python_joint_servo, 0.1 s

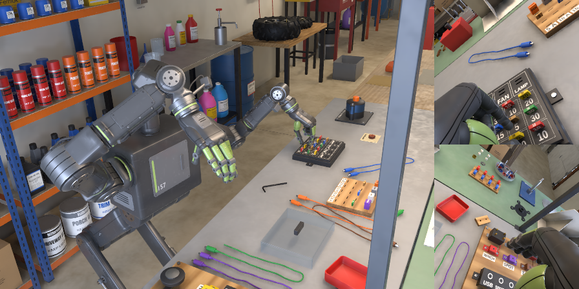R joints 136 38 -84 96 -81 101 -120, 420 -142 1185, 0 0 -100, 100 0 0, 96, tips 15 -12 123, 21 106 124, 4 106 125, -13 107 122, -28 104 102. L joints -30 53 79 114 72 -99 -3, 251 581 918, 4 2 -100, -97 -25 -4, 4, tips 15 -33 124, 16 -62 125, 7 -43 69, -10 -41 62, -21 -40 56. Torso joints 289. Base. Camera 1031 -797 1676, -61 67 -44, 76 65 -5
right.servo_j([2.375, 0.658, -1.468, 1.684, -1.421, 1.755, -2.095])
right.gripper.move(0.096)
right.move_thumb(0.015, -0.012, 0.123)
right.move_index(0.021, 0.106, 0.124)
right.move_middle(0.004, 0.106, 0.125)
right.move_ring(-0.013, 0.107, 0.122)
right.move_little(-0.028, 0.104, 0.102)
left.servo_j([-0.531, 0.932, 1.386, 1.993, 1.254, -1.730, -0.047])
left.gripper.move(0.004)
left.move_thumb(0.015, -0.033, 0.124)
left.move_index(0.016, -0.062, 0.125)
left.move_middle(0.007, -0.043, 0.069)
left.move_ring(-0.010, -0.041, 0.062)
left.move_little(-0.021, -0.040, 0.056)
torso.move(0.289)
base.move(0.000, 0.000, 0.000)

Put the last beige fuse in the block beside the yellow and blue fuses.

left.servo_j([-0.510, 1.030, 1.358, 1.977, 1.271, -1.742, 0.035])
left.gripper.move(0.005)
left.move_index(0.015, -0.062, 0.125)
left.move_middle(0.006, -0.044, 0.071)
left.move_ring(-0.010, -0.041, 0.065)
left.move_little(-0.021, -0.040, 0.058)
